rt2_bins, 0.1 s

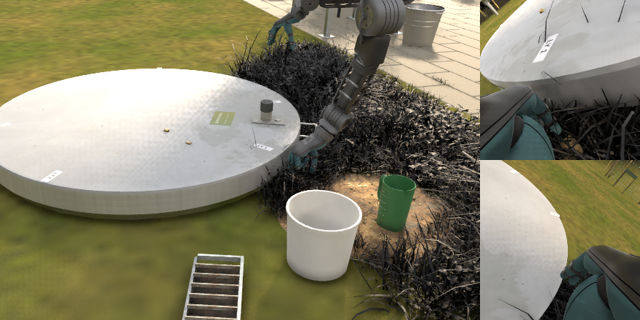R 509 -111 326, 0 0 -100, 100 0 0, 96, tips 15 -12 123, 21 106 124, 4 106 125, -13 107 122. L 118 304 46, -3 -3 -100, -67 -74 4, 34, tips 15 -13 124, 15 -80 125, 7 -43 74, -10 -40 66. Base. Camera -569 1527 801, 54 -70 -46, -78 -63 3

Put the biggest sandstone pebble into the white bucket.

0 128 128 128 128 128 128 0 128 128 128 128 128 128 128 128 128 128 128 128 128 129 127 128 128 128 165 128 128 128 128 128 128 128 128 128 128 128 128 128 128 128
